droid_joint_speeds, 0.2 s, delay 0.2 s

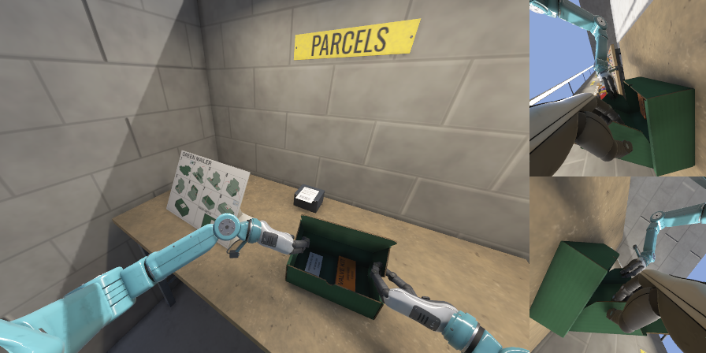R joints 24 36 -25 106 97 -31 -138, 558 -118 129, 93 33 -17, -33 94 6, 0, tips 18 40 122, 23 52 124, 5 53 124. L joints 36 39 -32 106 88 -41 -102, 559 110 131, 79 -35 -50, 30 94 -19, 26, tips 15 -26 125, 21 -67 126, 4 -67 125. Torso joints 258. Base. Head 25 28. Camera 170 38 560, 80 37 -48, 42 -91 0

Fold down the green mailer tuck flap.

[0.00, 0.00, 0.00, 0.00, 0.00, 0.00, 0.00, 1.00, 0.000, 0.000, 0.000, 0.000, 0.000, 0.000, 0.000, 0.000, 0.000, -0.22, 0.39, 0.24, 0.49, -0.02, 0.03, 0.64, 0.73, 0.000, 0.000, 0.000, 0.000, 0.000, 0.000, 0.000, 0.000, 0.000, 0.000, 0.000, 0.000, 0.00, 0.00, 0.00]
